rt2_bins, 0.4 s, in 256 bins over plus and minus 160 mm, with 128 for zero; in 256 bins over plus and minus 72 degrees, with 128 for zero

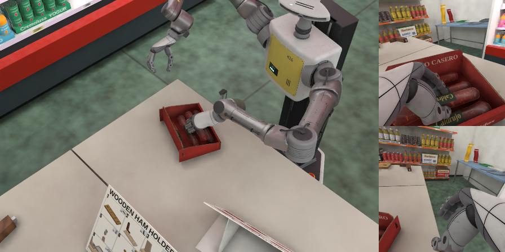R 582 -282 163, 23 42 -88, 94 -34 9, 47, tips 14 20 134, 25 82 135, 6 82 135, -12 83 131. L 568 -9 50, -4 -46 -89, -98 17 -5, 25, tips 15 -28 134, 25 -68 135, 7 -70 135, -10 -68 129. Base. Camera 1235 1050 1512, -33 -55 -76, -86 51 0

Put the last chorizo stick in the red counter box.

0 128 128 128 128 128 128 139 128 128 128 128 128 128 128 128 128 128 128 128 128 128 128 128 128 128 188 128 150 135 129 117 131 128 122 129 129 126 128 128 128 128
